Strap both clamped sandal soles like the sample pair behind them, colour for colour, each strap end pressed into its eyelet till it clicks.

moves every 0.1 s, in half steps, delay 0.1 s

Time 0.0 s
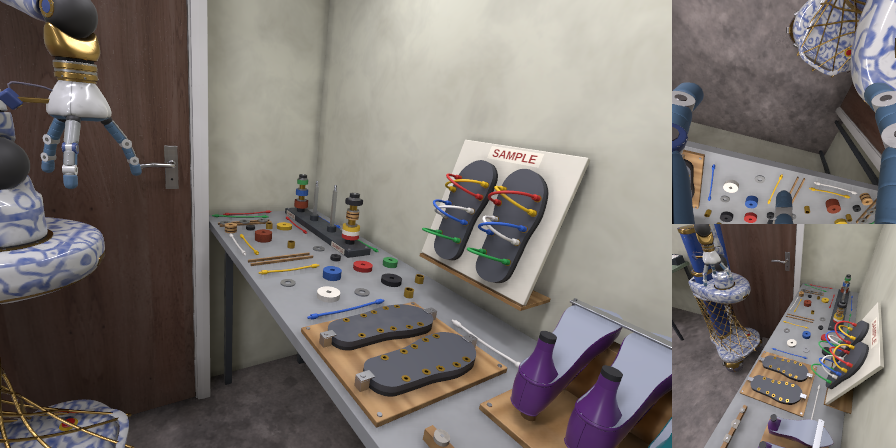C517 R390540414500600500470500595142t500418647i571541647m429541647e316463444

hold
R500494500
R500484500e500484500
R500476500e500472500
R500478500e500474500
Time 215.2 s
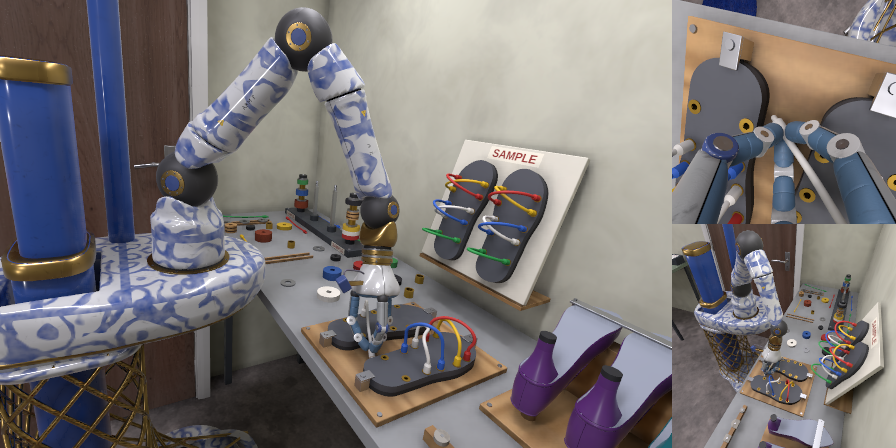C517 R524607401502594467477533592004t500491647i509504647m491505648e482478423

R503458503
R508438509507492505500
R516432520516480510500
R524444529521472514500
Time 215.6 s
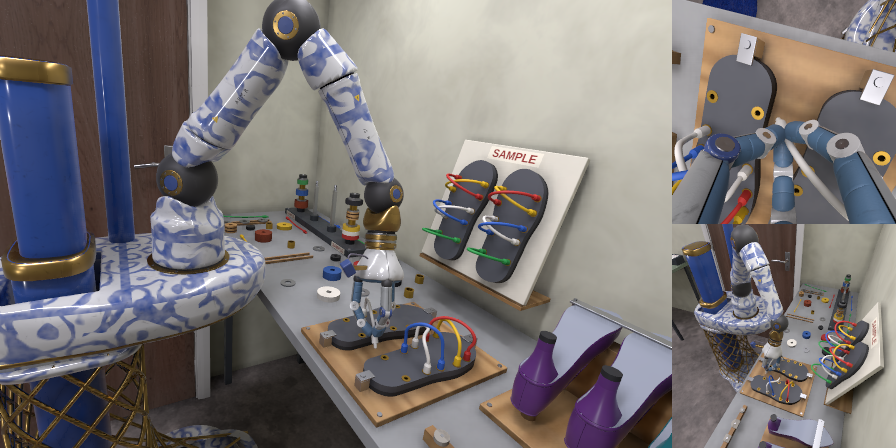C517 R525598403501595470472529591002t500493646i509504647m491504647e477474422

R529464536524468514500
R533482537529466513500
R532492536530464512500
R528498531528466508500
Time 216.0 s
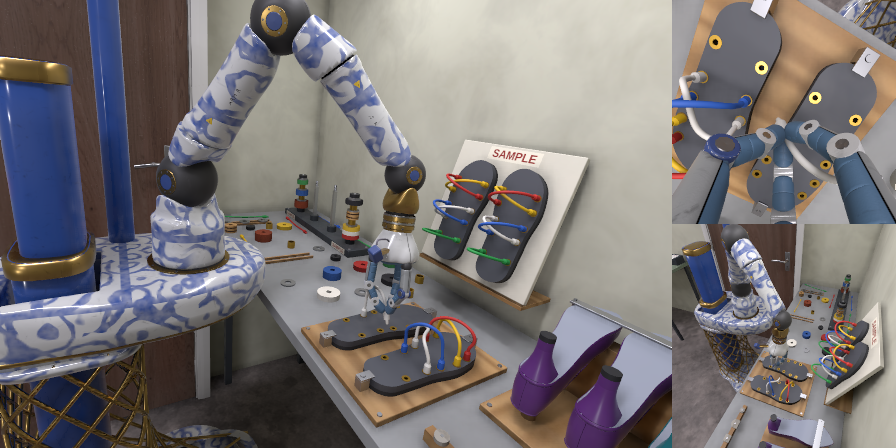C517 R531591411497599487450510586002t500493646i509504647m491504647e474473414

R525504531526470507500
R522510524522474505500
R514518514518480503500e515528462
R508518509511488501500e512522470
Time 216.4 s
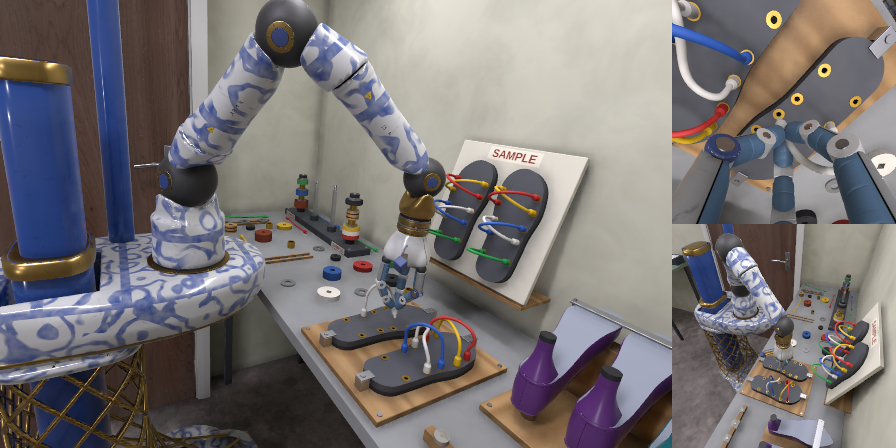C517 R536592417493600503433493574002t500493646i509504647m491504647e477478406

Re504510486
R501502502502498499500
hold
hold
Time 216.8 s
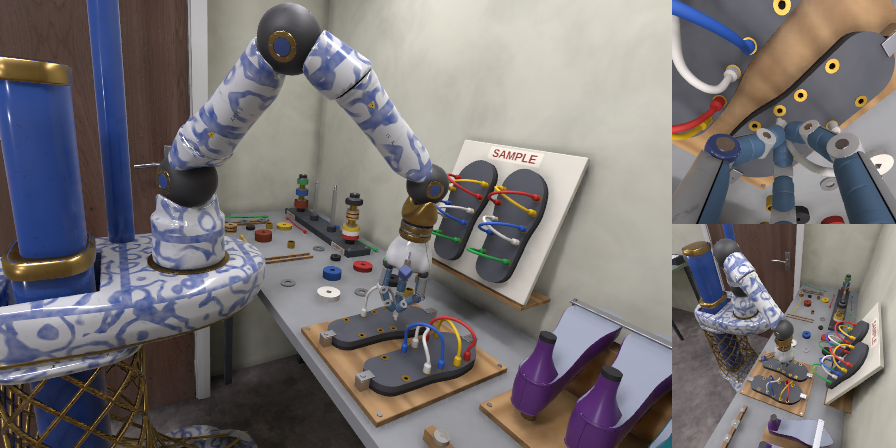C517 R537594418493600507430490571002t500493646i509504647m491504647e479481403

R501510492509500511500
R501520486516502520500
R502524490514502517500
R501516502
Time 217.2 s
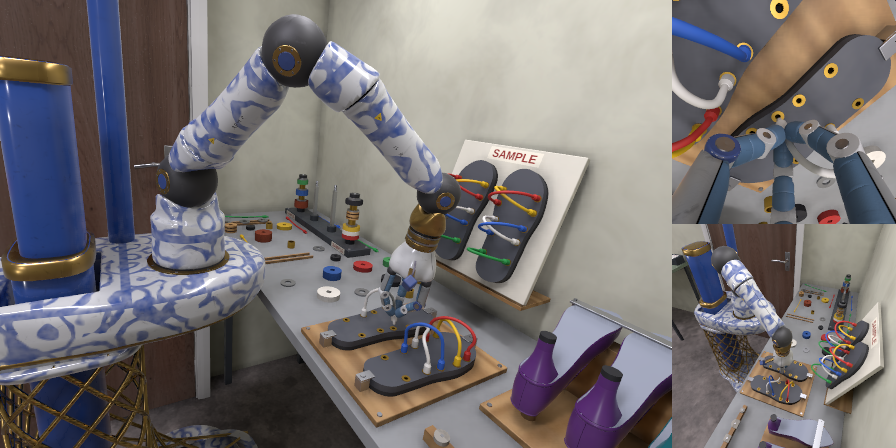C517 R537597416485598514432479570002t500493646i509504647m491504647e482485399

R499512508
R501512504
R501512502
R500510500499500498500
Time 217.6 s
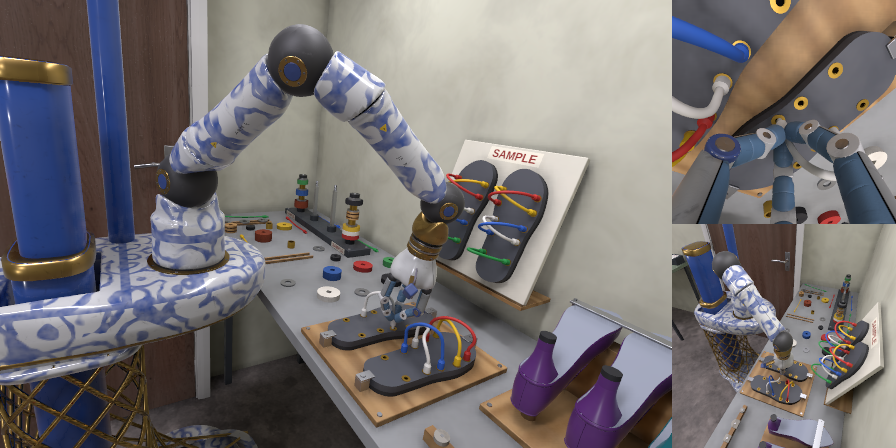C517 R537600417483597515432478570002t500493646i509504647m491504647e484488398

R500510497492500491500
R502510496485500484500
R502508499487500487500
hold
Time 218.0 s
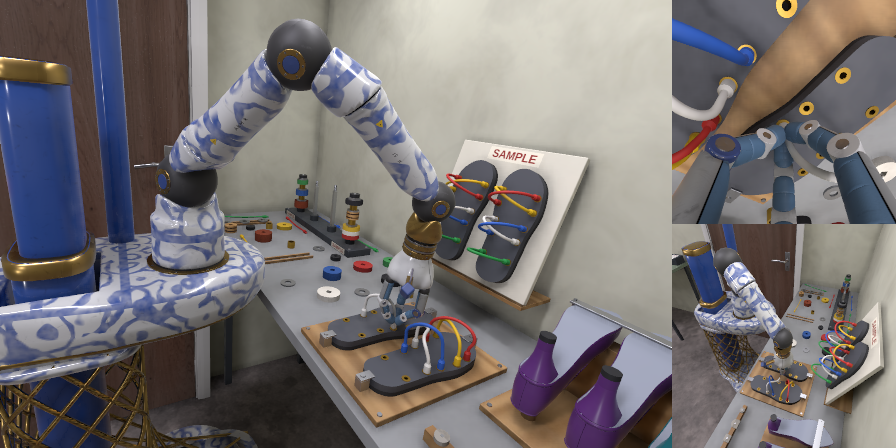C517 R537601417490599509431487571001t500493646i509504647m491505647e483486400

R502506499499500498500
hold
R500504500499500498500
R498504501496500495500t500501499i494498497m506497496
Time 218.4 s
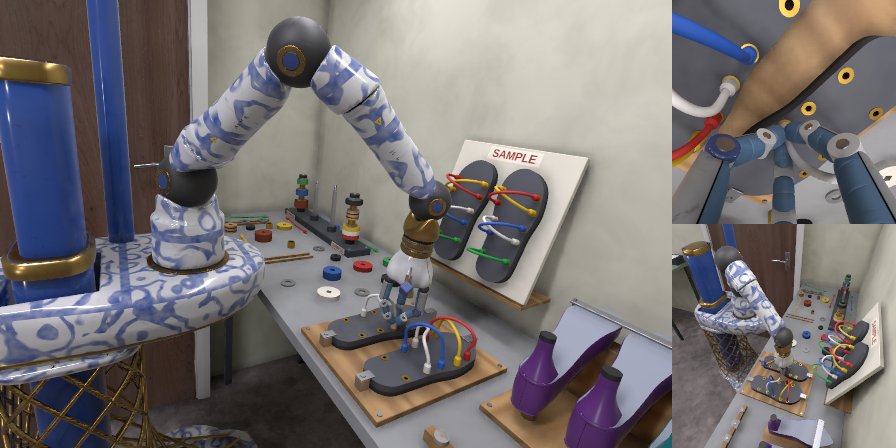C517 R538601417491599508430488571001t500493646i509504647m491505647e483485401

R497500503492500491500t500495500i500502499m500501498
R494496505490500488500t500491501i504504500m496503499
R494492505490500488500t500491501i505505500m495504500
R495492504t500495501i505505500
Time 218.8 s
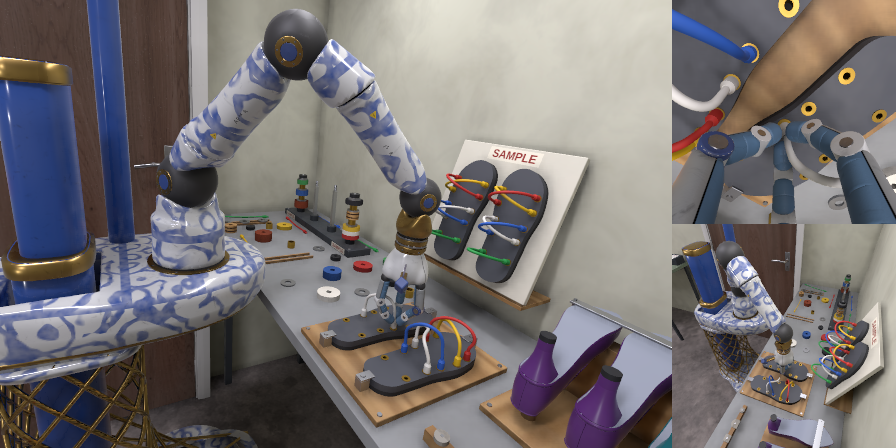C517 R537601417498600503430497571009t500487646i511506646m489506646e481483404

Ri502502500
hold
hold
R500502503497500500500t500503500i498499500m503498500
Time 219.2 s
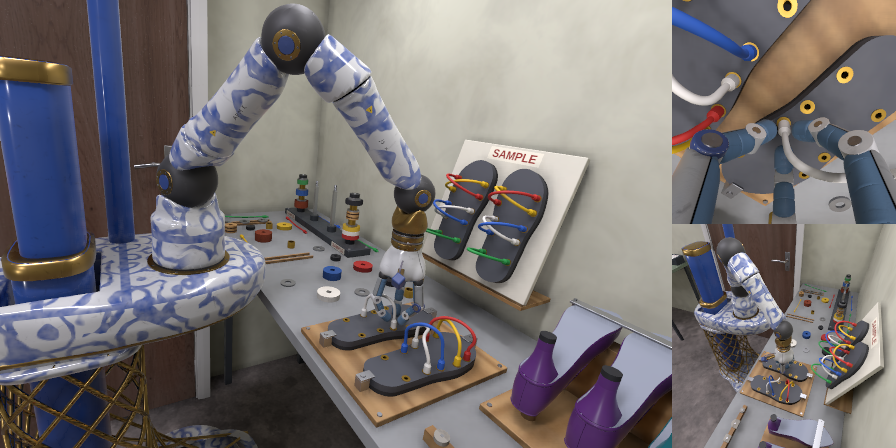C517 R537600418500600501430499571017t500484647i514509646m486508647e480480406

R500504503t500505500i496498500m505497500
R500504503497500500500t500505500i496497500
R498504501t500504500i496497500m504498500
R500504500t500503499i497498499m504498498
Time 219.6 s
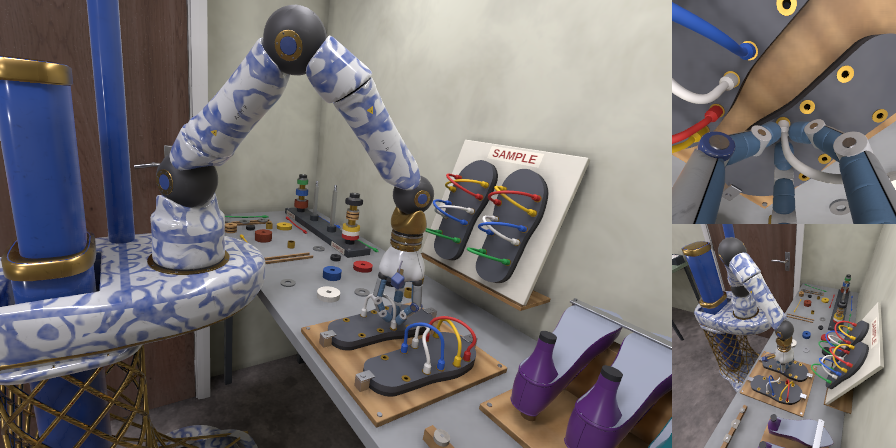C517 R537601418500600499430501571008t500489647i511506646m490506647e480480407

R502506499t500509496i490494495m511494494
R502510499t500501500i499499500m501500500
R500516500m500499500
R500530500t500504498i495497497m505497497
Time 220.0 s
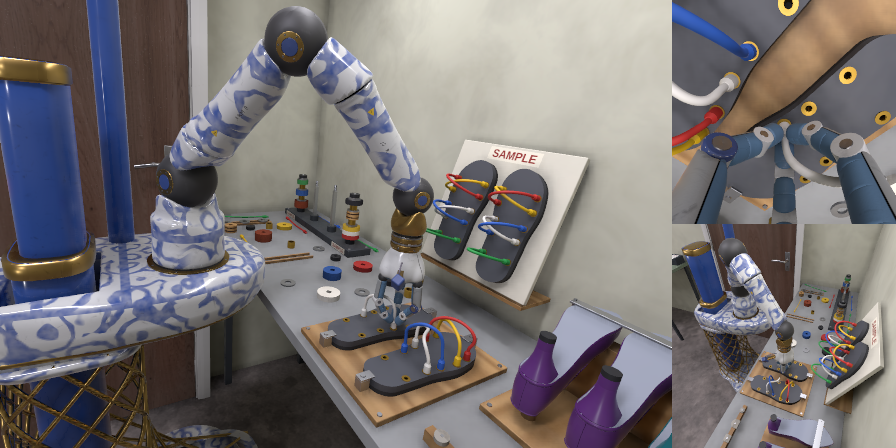C517 R537602418500600499430501571004t500490646i509506646m492505646e481481407

R500540500t500506497i493496496m507496496
R497536500
hold
hold
R498514501t500503499i495496498m505496498
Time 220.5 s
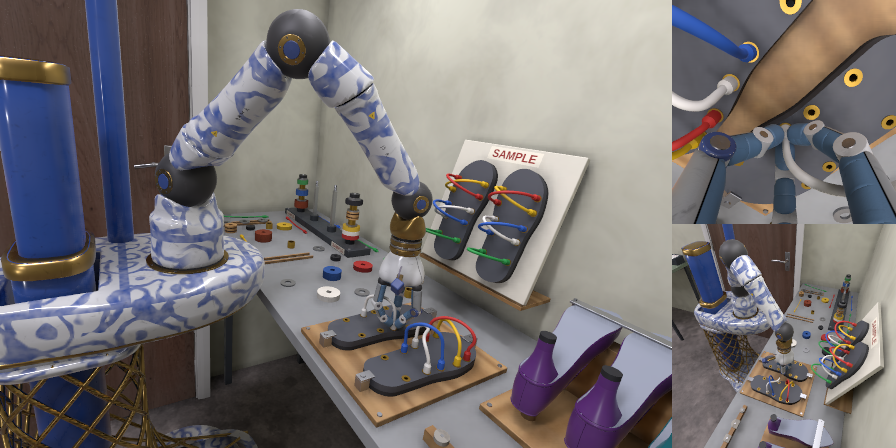C517 R537603418501600499430502571004t500491645i509506645m492506645e482482407

R500496500498500501500t500498500i499499500m500499500
R500478500t500493501i505502501m494503501
R500460500t500491501i506503501m492504501
R500448500i507503501
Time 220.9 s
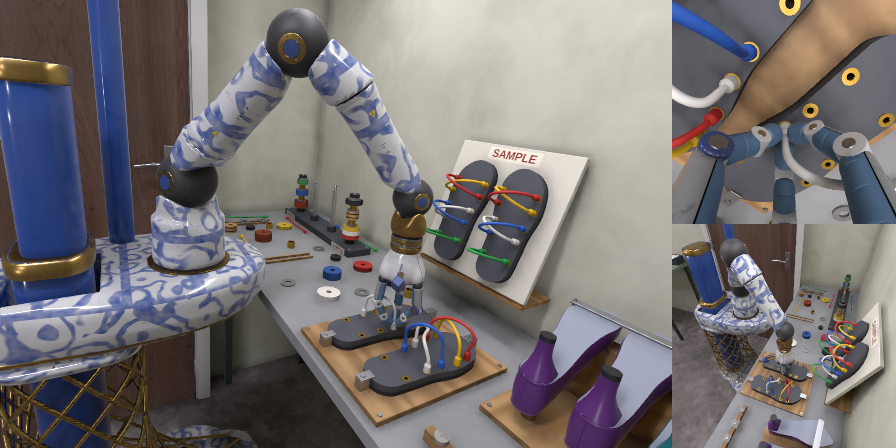C517 R537602418500600498430502571007t500489645i510506646m491506645e481481408

R500446500i504502501
R500452500500500500500i501501500
R500460500
R500476500
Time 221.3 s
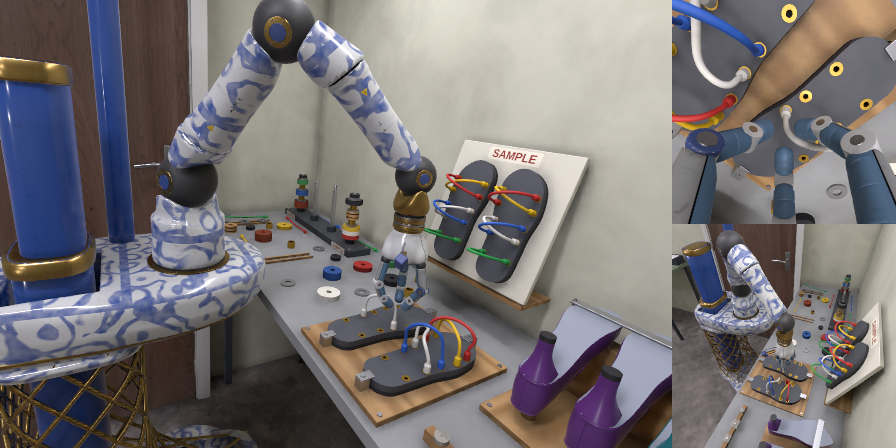C517 R537591418501600498430502571021t500481647i516509647m484509646e475476409

R500492500
hold
hold
R501474507t500503500i498499500m502499500
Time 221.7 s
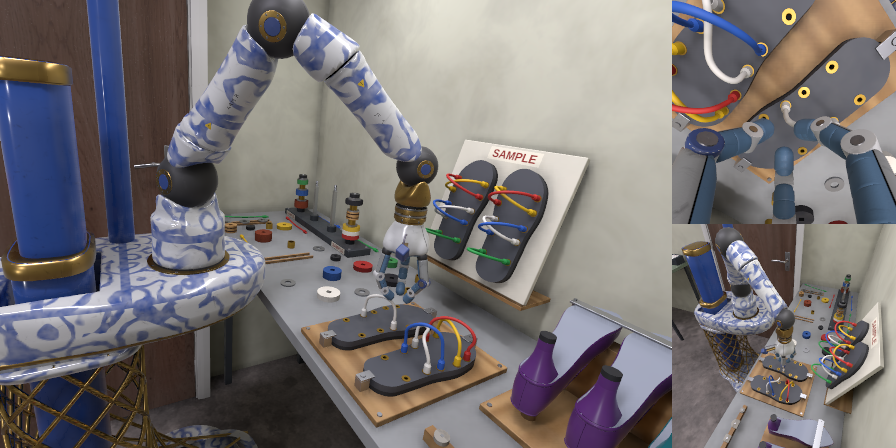C517 R537588418501600498430502571021t500481647i516510646m484509646e474475409

R501444517t500505500i496497500m504498500
R502424534503496500500t500505500
R505420550504494502500t500505500i496497500m504498500
R508422566505490503500t500505500i496498500m504497500
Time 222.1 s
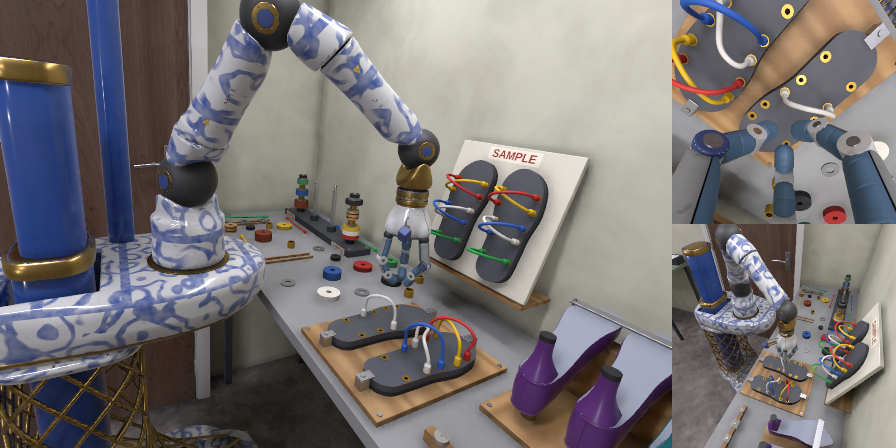C517 R537578421501600499429502571014t500486647i513508647m487508647e470471412

R507428575508488504500t500505500i496498500m504497500
R507434582511486504500t500505500i496498500m504497500
R508440586511486504500t500505500i496497500m505498500
R509448590511486504500t500504500i496497500m505498500
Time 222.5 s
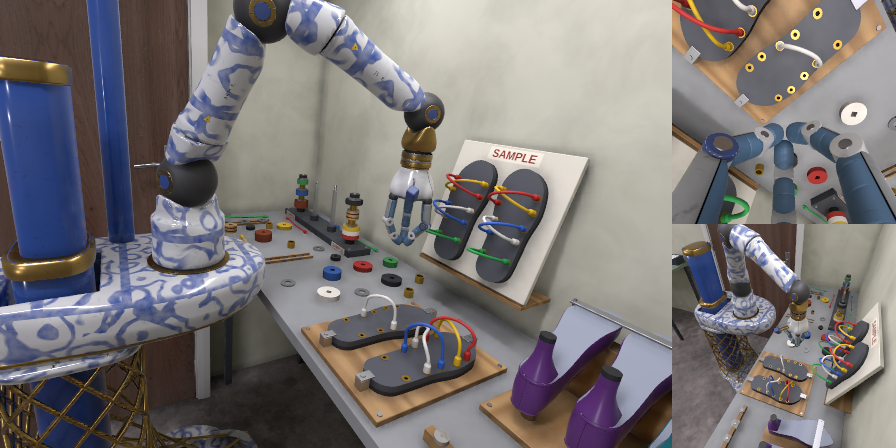C517 R539563436499600504424497565003t500492647i509505647m491505647e467469416

R509456593511486504500t500501499i499499499m502499499
R510464598513484503500t500505498i494496497m506496497
R511472602513484503500t500506497
R511478605514484501500
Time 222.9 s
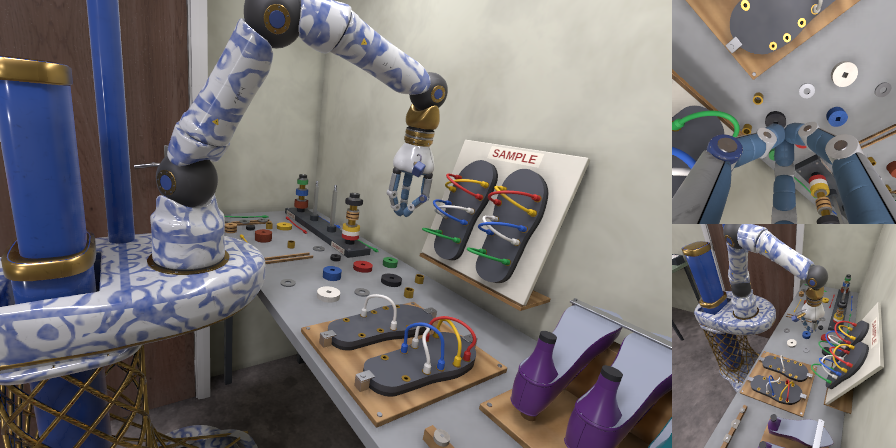C517 R541553456496599511418491556000t500493647i507504647m493504647e471470420

R510484603514484501500t500505498
R510490603513482500500
R510494603513482500500
R511498605516484500500
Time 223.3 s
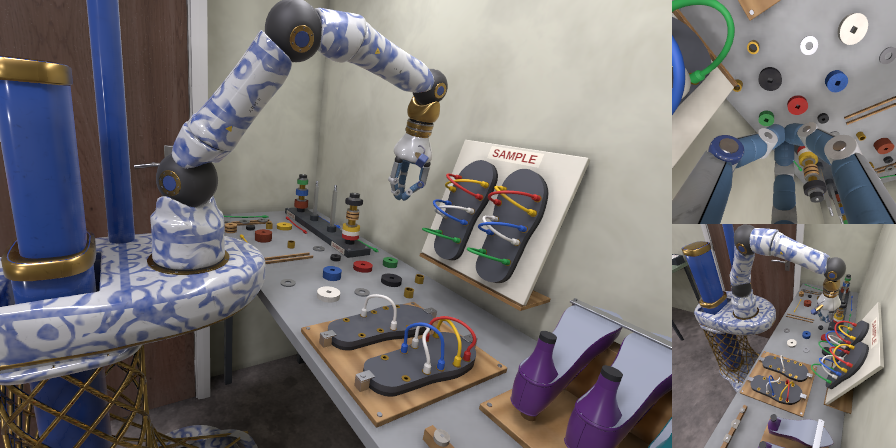C517 R543550478493598519411485544000t500494647i507504647m493504647e479475425

R511500605516484500500
R510500603514484499500
R509502606514484499500
R511506605516484497500i495497497m505497497
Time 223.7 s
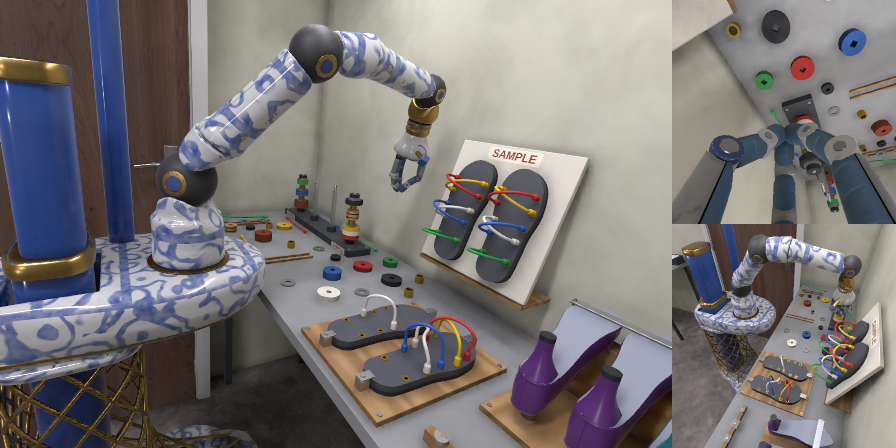C517 R545549500490596527407481531000t500494647i507504647m493504647e488482433

R508514602516484497500
R505524591514484499500
R502532578513488497500i495497497
R500540557509492498500
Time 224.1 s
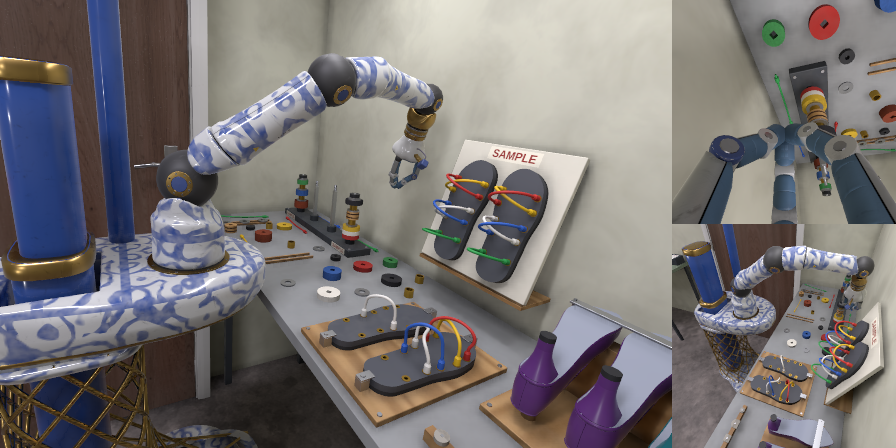C517 R547552521487593535404479518000t500494647i507504647m493504647e495492444

R496538537t500504497
R497526518
hold
R500500500t500504498
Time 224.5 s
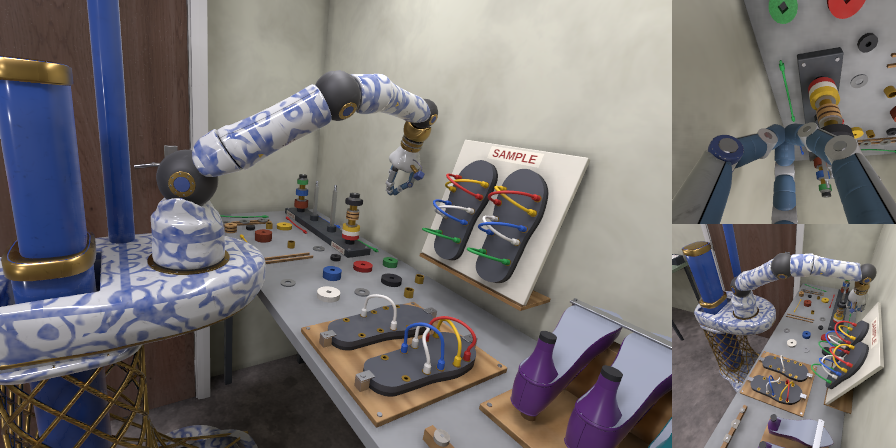C517 R546559530486592538403479514000t500493647i507504647m493504647e498497449

hold
R500504503
R495522509i495498497
R488542520502500499500
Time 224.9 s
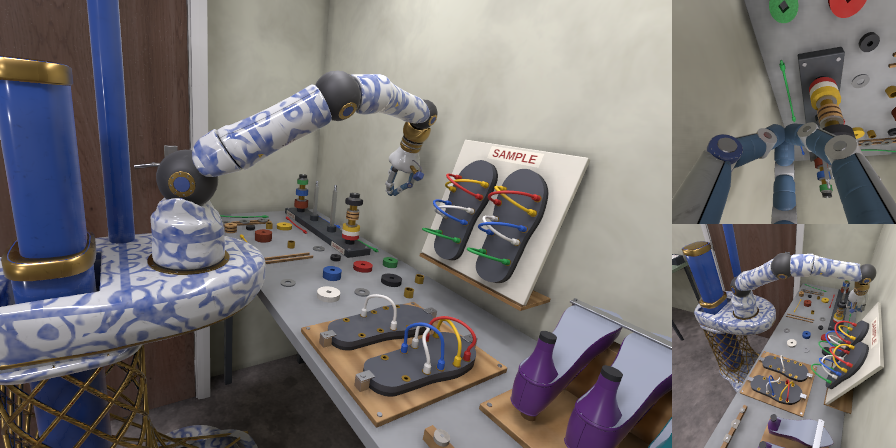C517 R546559531486592538403480514000t500493647i507504647m493504647e498498449

R486564530
R484574534
R484582537
R485584538
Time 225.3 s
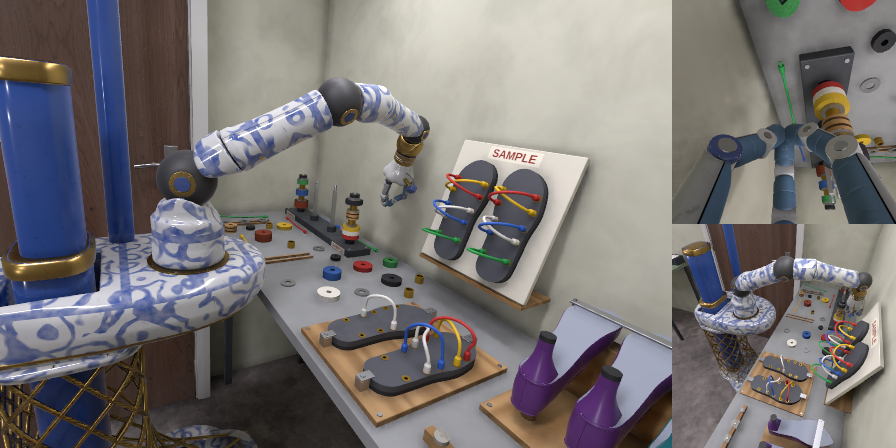C517 R544571536486591538403480513000t500493647i507504647m493504647e499501452

R486584537
R487582534m504498497
R487578531
R488570530
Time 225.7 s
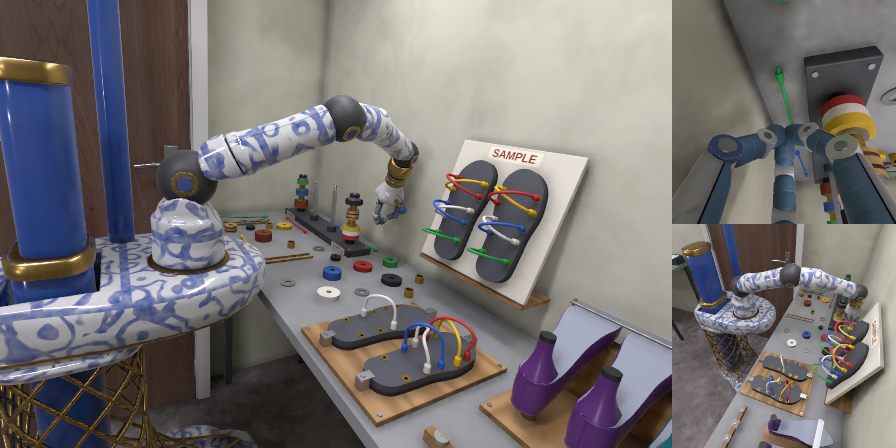C517 R541589544486591538403480513000t500493647i507504647m493504647e502509458

R492558525
R492546519
R496526511
Rm505497498
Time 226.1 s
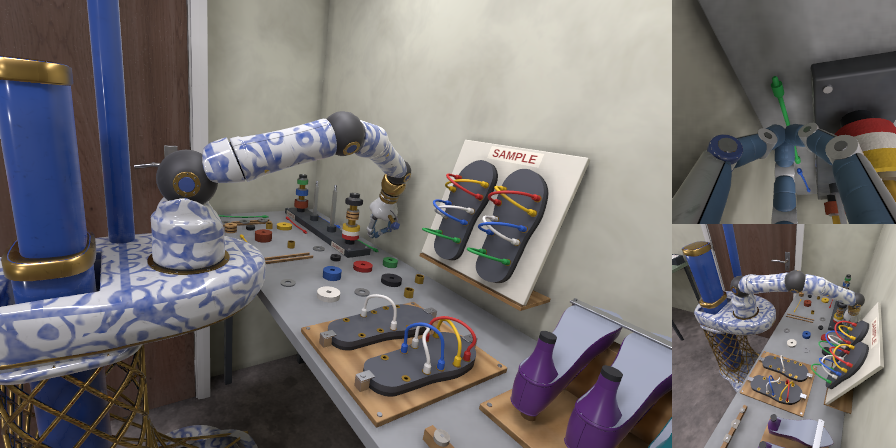C517 R539602549486591538403480513000t500494647i506505647m493505647e503517463

hold
hold
hold
R498508504
R496518508
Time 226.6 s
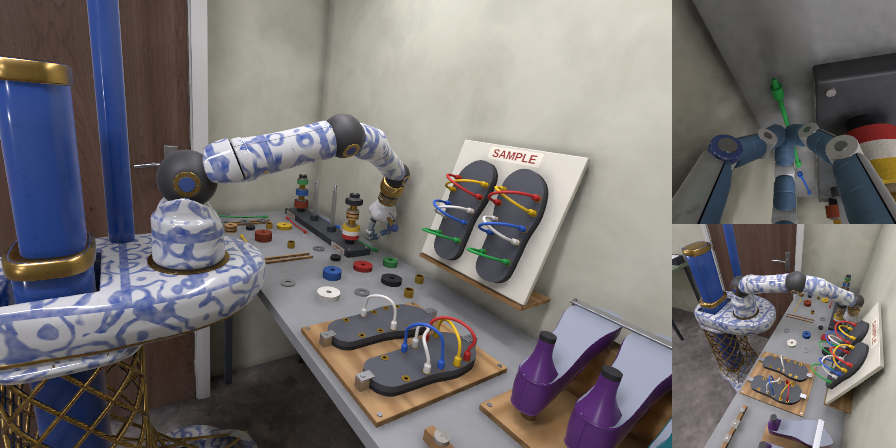C517 R539603550487591538403480514000t500494647i507505647m493505647e503518463

R497526513
R497526513
R496524511501500502500i496498498
R496520511
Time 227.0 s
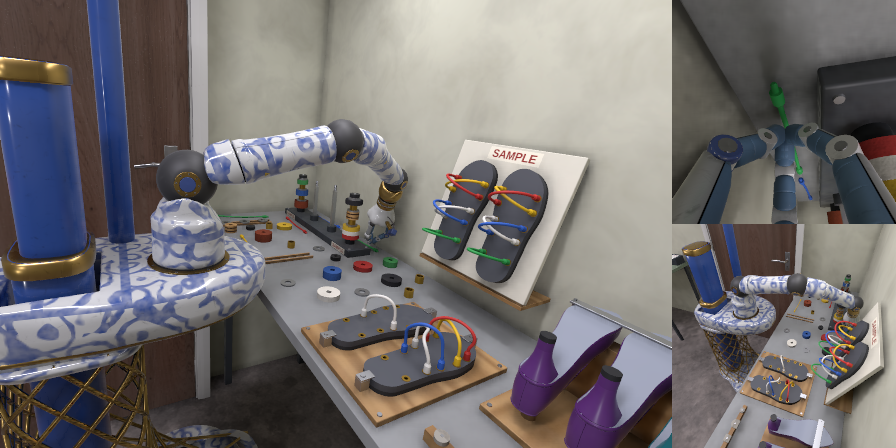C517 R538608552486591538403480514000t500494647i507505647m493505647e503521466

hold
hold
hold
hold
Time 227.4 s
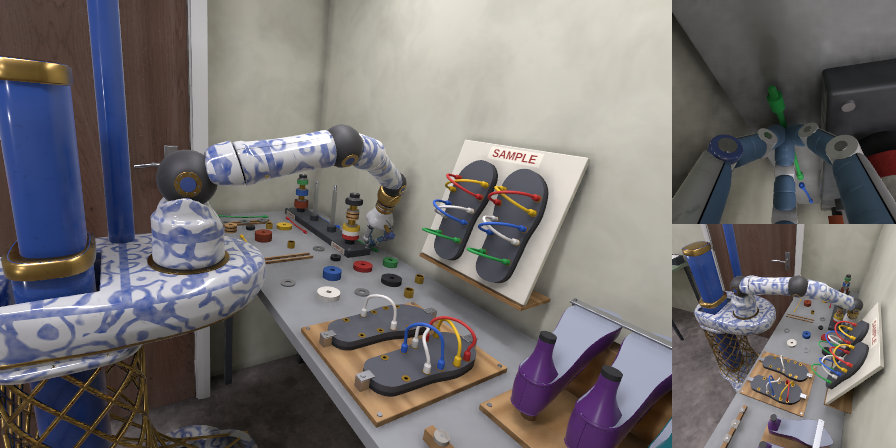C517 R538610553486591539403479513000t500494647i507505647m493505647e503524467

R500500500t500503498
R500504500
R500510500499500498500
R500512500
R500512500t500504498i495497497
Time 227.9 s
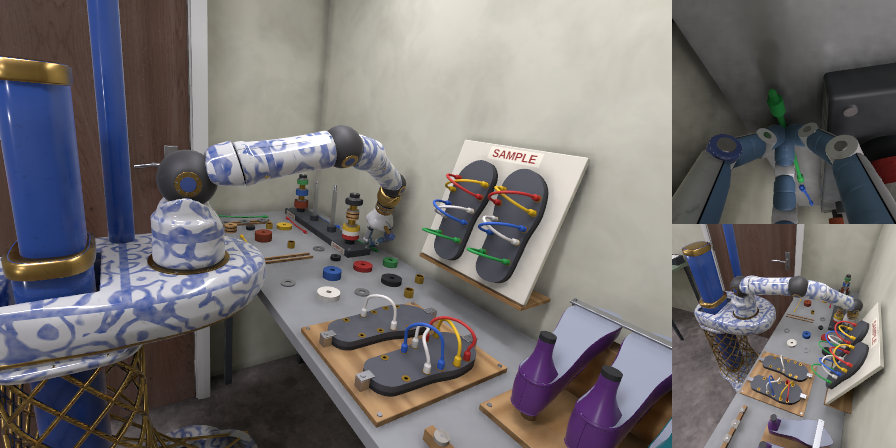C517 R538612553486591539403480513000t500493646i506504647m493504647e503524467

R500498500t500516491i482489487m519489486
Rt500528480i468481470m533481469
Rt500535472i461477456m539477455
hold
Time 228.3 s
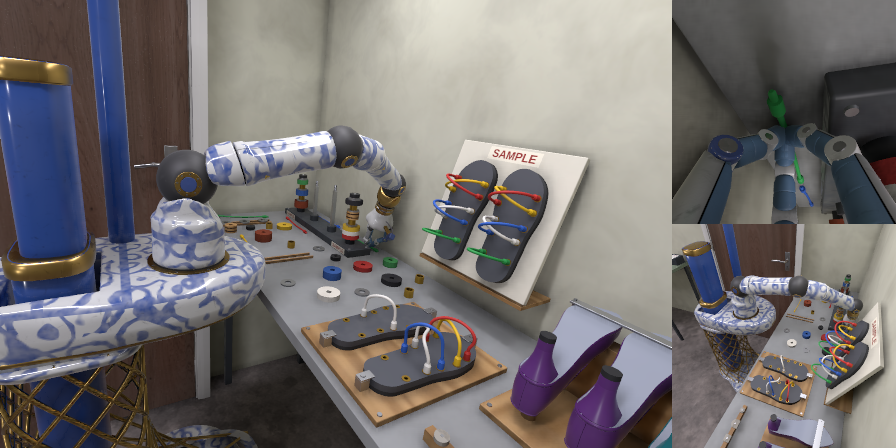C517 R538611553486591538403480513000t500495646i505504646m495504646e503524468

hold
hold
Rt500530477i465478463m536478463
Rt500525482i470481472m531481472
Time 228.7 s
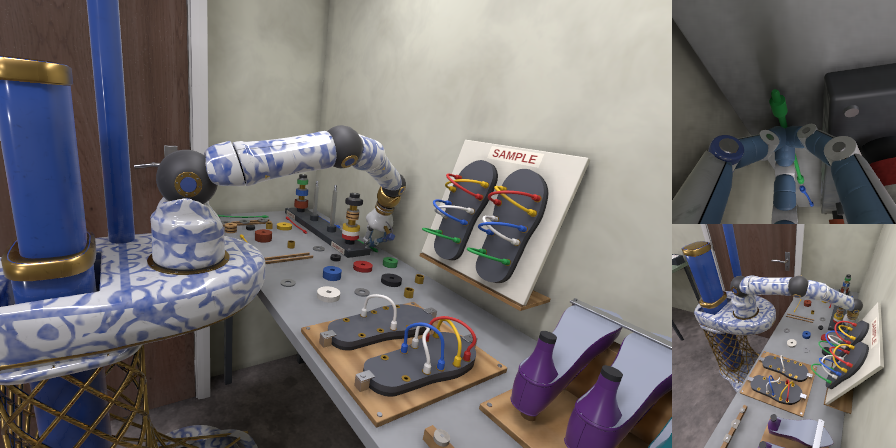C517 R538611553487591538403480514000t500496645i505504646m495504646e503524468

R499502498t500526482i469481471m531481471
R500504497498502501500t500527481i468481470m532481470
R509506485496502495500t500530477i466479464m535479464
R517504473492500491500t500532474i463477459m538477459
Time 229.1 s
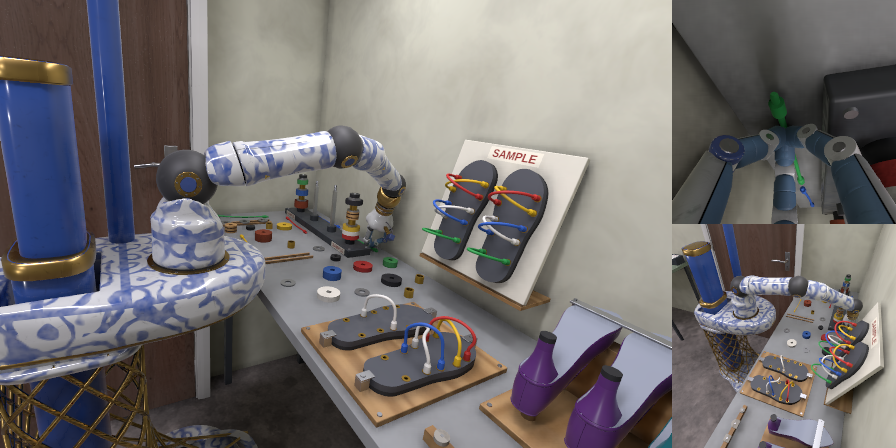C517 R538612553487592538403480515000t500496646i505504646m495504646e503524468

R522502461497500490500t500533472i462476456m539477456
R525502459503500495500
R527502454507500499500
R524502457507498502500
